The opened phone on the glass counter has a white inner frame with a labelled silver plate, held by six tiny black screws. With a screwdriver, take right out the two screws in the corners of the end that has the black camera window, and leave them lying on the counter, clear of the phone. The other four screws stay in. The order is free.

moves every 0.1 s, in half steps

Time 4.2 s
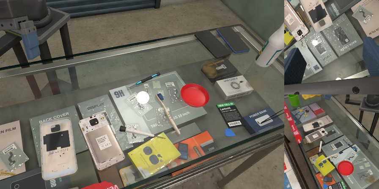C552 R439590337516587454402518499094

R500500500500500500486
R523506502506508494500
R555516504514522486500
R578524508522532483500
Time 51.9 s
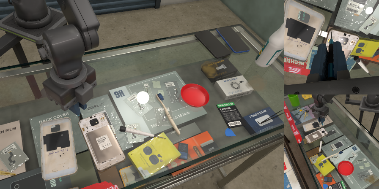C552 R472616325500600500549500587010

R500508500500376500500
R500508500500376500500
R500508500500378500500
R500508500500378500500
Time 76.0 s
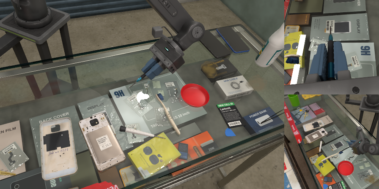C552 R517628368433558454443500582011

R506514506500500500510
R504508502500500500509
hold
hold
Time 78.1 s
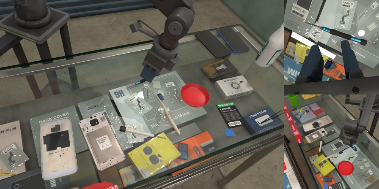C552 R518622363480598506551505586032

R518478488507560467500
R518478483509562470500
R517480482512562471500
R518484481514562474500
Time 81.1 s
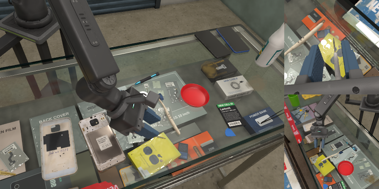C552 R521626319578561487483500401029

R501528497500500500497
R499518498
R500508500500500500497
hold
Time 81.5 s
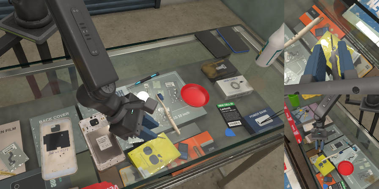C552 R521630318578561487483500401023

hold
hold
R500500500
R499504498
R499506498
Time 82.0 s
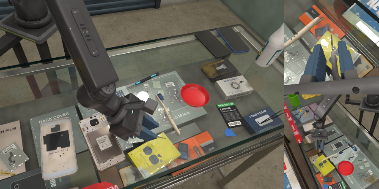C552 R521630318578561487483500401023

R500506500
R500504500
R500506500
hold
R500500500
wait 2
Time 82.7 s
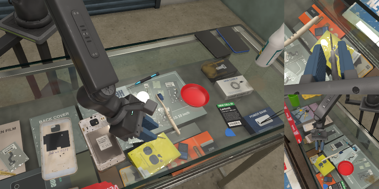C552 R521631318578561487483500401023

hold
hold
hold
R500500500500500500497
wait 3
R500500500500500500497
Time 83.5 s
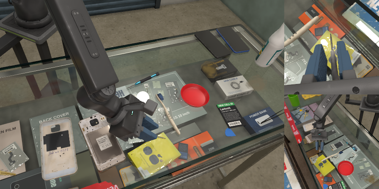C552 R521631318578561487483500401017

hold
R500500500500500500497
hold
R500500500500500500497
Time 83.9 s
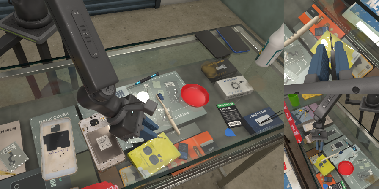C552 R521631318578561487483500401011

hold
R500500500500500500497
hold
R497498502
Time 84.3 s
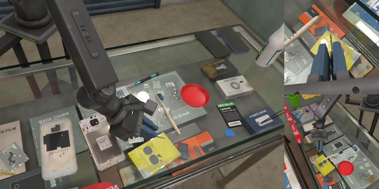C552 R521631318578561487483500401009

R477482506498496501500
R453466510499490503497
R435470515499482506500
R426488518500476507500
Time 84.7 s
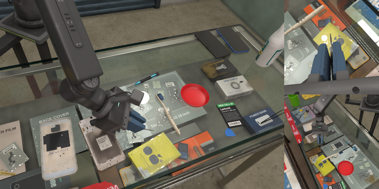C552 R510626321577563494493499400008

R421498519500474507500
R420500520500472507500
R420498520498472508500
R421500519499474510500
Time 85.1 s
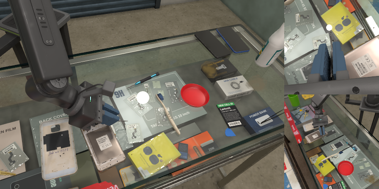C552 R493625325573568508512499401008

R425502517500476507500
R431504515502480506500
R446504512501486504500
R462504508499490503500
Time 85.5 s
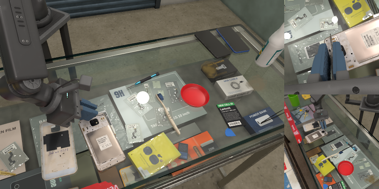C552 R480626328569570517525499403008

R477504506
hold
hold
hold
R499502503
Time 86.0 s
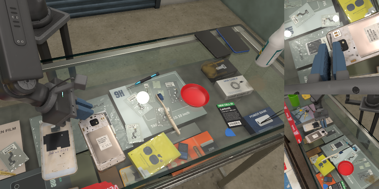C552 R478626329568571519527499404008

R497504507
R499504506
R499504503
R500506500
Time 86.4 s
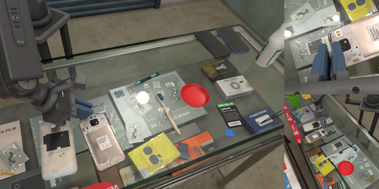C552 R478627330568571518527499404008

R500506500
hold
hold
R500498500
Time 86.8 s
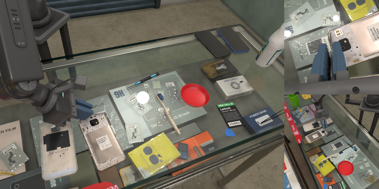C552 R478628330568571518527499404008

R500494500
R500492500
R500492500
R500492500
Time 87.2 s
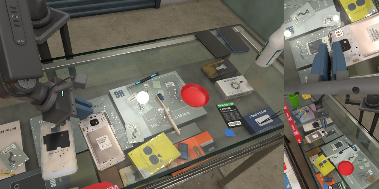C552 R478626330568571519527500404008

R500492500
R500494500
hold
hold
hold
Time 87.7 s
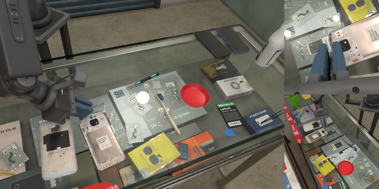C552 R478625330568571519527500404008

R483502533502500496500
R465504567503500491500
R459504578504500488500
R460504577502500489500
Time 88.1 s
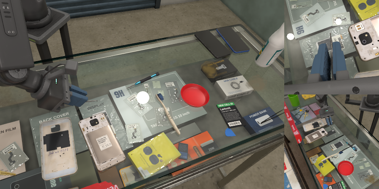C552 R472626341572566520526500404008

R465506567503498491500
R471510553503498493500
R480514535502500496500
R489518519501500497500
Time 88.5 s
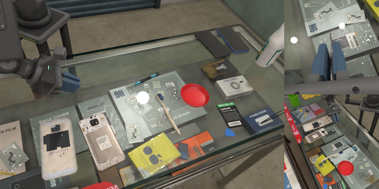C552 R466628353576562520527500404008

R496516508
R499512503
R500508500
R502504499500500500510
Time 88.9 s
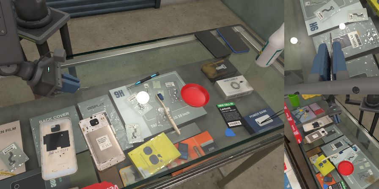C552 R466631354576562521527499404008

hold
hold
hold
hold
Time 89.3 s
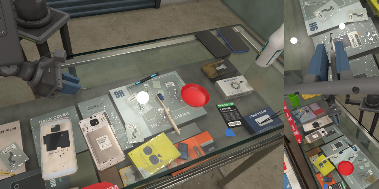C552 R466631354576562521527499404018

hold
hold
hold
R509496503497500517500
R518494505491500533500
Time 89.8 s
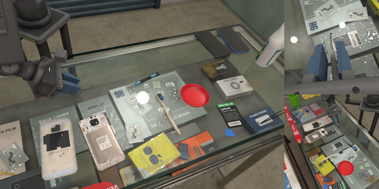C552 R466631354573565520527500404018

R523496509488500544500
R523502509488500547500
R524506508486500548500
R524506508485500549500
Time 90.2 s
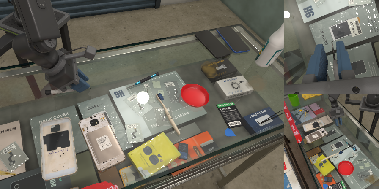C552 R471631356547587514527500404018

R526506507485502549500
R523506506486502548500
R523510506487502545500
R522512504488502539500
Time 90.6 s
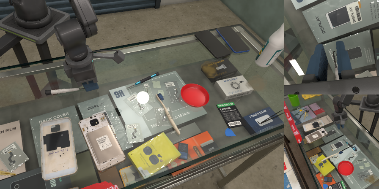C552 R477632357514599504527500404018

R516508502491500523500
R506502501496500508500
hold
hold
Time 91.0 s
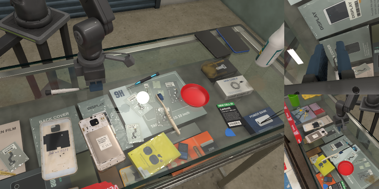C552 R479633357504600500527499404018

R497506499
R497510499501500502497
R499508498
hold
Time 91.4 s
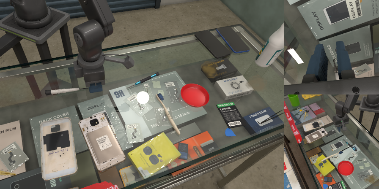C552 R478635357503600500527500404018

hold
R500500500502500499497
hold
R500500500500500500497
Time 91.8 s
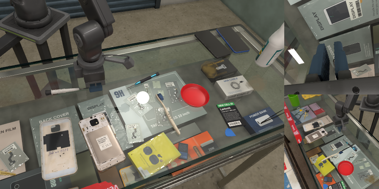C552 R479635357503600501526500404012

hold
R500500500500500500497
hold
hold
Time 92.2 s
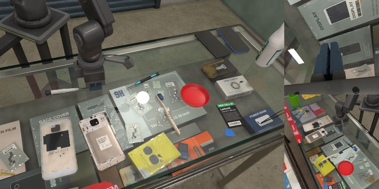C552 R479635357503600501526500404002

hold
hold
R500502500500500500497
hold
hold
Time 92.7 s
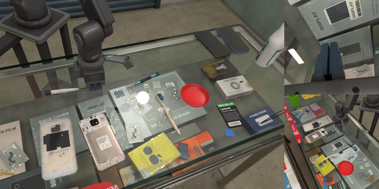C552 R479635357503600501526500404001

R507498503500500500509
R513496506501500497500
R515494504503500486500
R514494503507500474500
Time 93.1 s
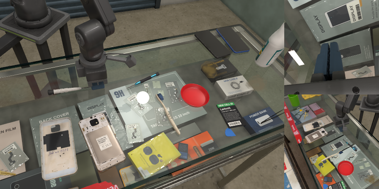C552 R481634358507600502526500404002

R511494502509500470509
R509494503509500470509
R509494503509500467509
R509496503509500467500
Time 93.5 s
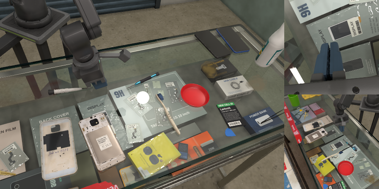C552 R483633359530595508526500403002

R509496503510500469509
R509496503509500470500
R506500501504500481500
R502504499501500494516
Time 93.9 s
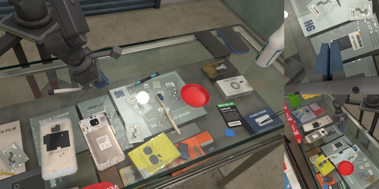C552 R485632359548587512526499403002

R500504500
hold
hold
hold
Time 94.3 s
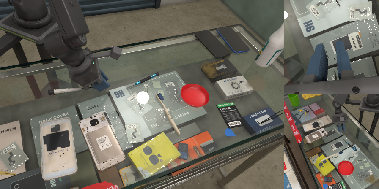C552 R485632359548587512526499403018

hold
hold
hold
hold
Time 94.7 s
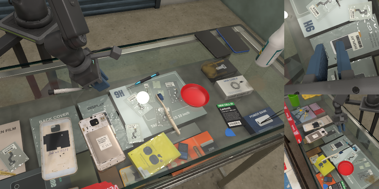C552 R485632359548587512526499403018

hold
R497502502502500499506
R482496498505498489500
R466490492507500478500
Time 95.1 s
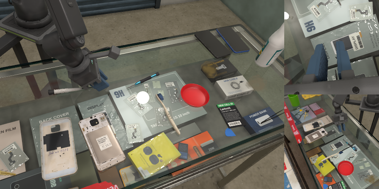C552 R483632359551585514526500404018

R455488487507500471500
R449490486508500468500
R449494486509500470500
R455498487508500473500
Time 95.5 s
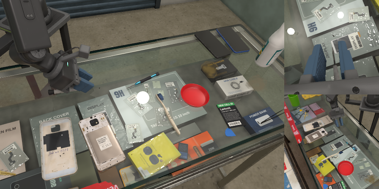C552 R473630356568571518526500403024

R467504491507500478500
R478508493504500485500
R491508497
R497504499501500497500
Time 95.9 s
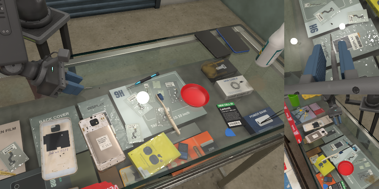C552 R468631354576562520526500403024

hold
hold
R500502500499500503497
hold
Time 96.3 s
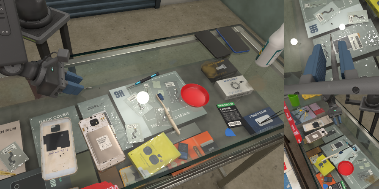C552 R468631354576561520526500403023

hold
R500502500500500500497
hold
R502502499498500501497
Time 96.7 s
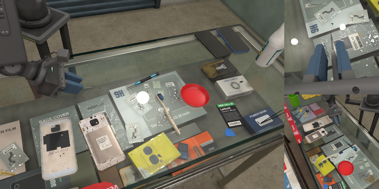C552 R468631355576561521526500403016

hold
R502502499500500500497
hold
R502502499498500501497
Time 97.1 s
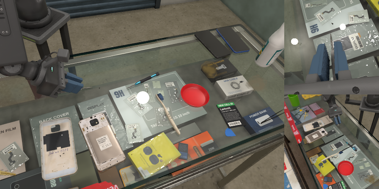C552 R468631354576561521526500403009

hold
R500502500500500500497
hold
hold
